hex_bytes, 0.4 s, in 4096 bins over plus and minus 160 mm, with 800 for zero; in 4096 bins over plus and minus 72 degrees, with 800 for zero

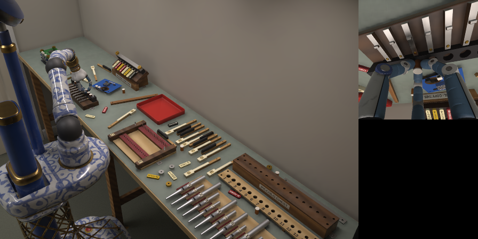R -581 1092 1910, 22 97 8, 12 -11 99, 13, tips 0 -15 145, 12 6 145, -12 7 145. Base. Camera 1153, -1 57 82, 100 2 0

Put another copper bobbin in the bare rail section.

8027FF817800800800FF48007E081182382281D7E6817811800800800
